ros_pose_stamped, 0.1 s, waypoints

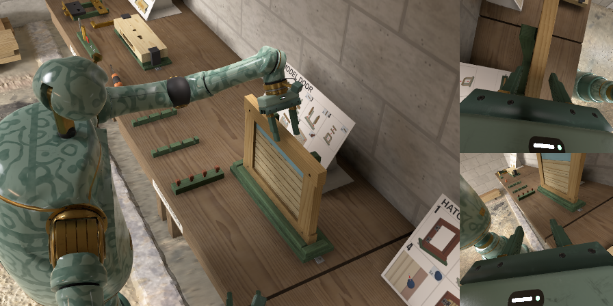R 388 -295 244, 15 93 -34, 99 -16 -1, 54. L 622 161 320, 13 -49 -86, -97 -26 0, 54. Base. Camera 187 -1024 1323, 17 74 -65, 98 -22 0
right_pose: {position: {x: 0.3877, y: -0.2950, z: 0.2443}, orientation: {x: -0.625, y: -0.529, z: -0.436, w: 0.373}}
right_gripper: {position: 0.0539}
left_pose: {position: {x: 0.6222, y: 0.1612, z: 0.3195}, orientation: {x: 0.766, y: -0.587, z: 0.207, w: 0.158}}
left_gripper: {position: 0.0539}
base: {forward: 0.0000, left: 0.0000, turn_left: 0.000}

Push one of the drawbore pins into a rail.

right_pose: {position: {x: 0.3870, y: -0.2945, z: 0.2446}, orientation: {x: -0.620, y: -0.531, z: -0.441, w: 0.372}}
left_pose: {position: {x: 0.6198, y: 0.1711, z: 0.3500}, orientation: {x: 0.765, y: -0.589, z: 0.204, w: 0.160}}
left_gripper: {position: 0.0319}
